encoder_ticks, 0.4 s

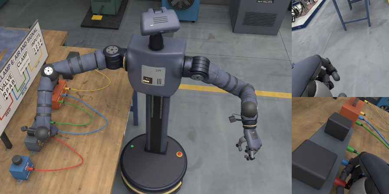R joints 86 64 -124 77 -89 91 13, 376 -559 32, 2 -24 -97, -100 -8 0, 1, tips 18 35 105, 19 57 106, 7 44 71, -10 40 63, -21 39 56. L joints -24 54 44 127 52 -84 46, 402 480 217, 14 -19 -97, -82 -57 -1, 14, tips 17 -26 106, 17 -68 108, 6 -44 74, -10 -40 66, -22 -39 59. Torso joints 786. Base. Camera 1221 187 1366, -68 -14 -72, -20 98 0
3025,2778,634,2920,1032,3085,2197,1,18,35,105,19,57,106,7,44,71,-10,40,63,-21,39,56,1774,2664,2549,3491,2645,1092,2576,14,17,-26,106,17,-68,108,6,-44,74,-10,-40,66,-22,-39,59,786,0,0,2048

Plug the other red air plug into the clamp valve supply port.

3025,2778,634,2917,1032,3086,2192,0,20,51,96,22,41,98,7,44,67,-10,40,59,-21,40,53,1774,2663,2549,3491,2645,1092,2576,15,17,-26,106,17,-68,108,6,-44,74,-10,-40,66,-22,-39,59,786,0,0,2048
